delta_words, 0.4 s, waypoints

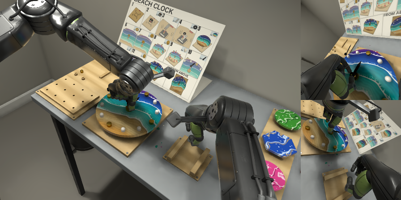R 140 493 391, -1 100 0, -11 -1 99, 7, tips 18 31 106, 18 63 108, 6 44 74, -10 40 66, -22 39 60. L -44 515 526, 0 100 0, 40 0 -91, 3, tips 17 -33 106, 18 -58 108, 6 -45 63, -10 -42 56, -22 -41 51. Base. Camera 571, 4 68 73, 100 -6 0

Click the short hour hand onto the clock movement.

R right 0t500500500i500500500m500500501r500500500l500500500 L left 1 down 2 near 1 tipaway 0 close 3t502495498i500505498m500501501r500500500l501500501 B500500500
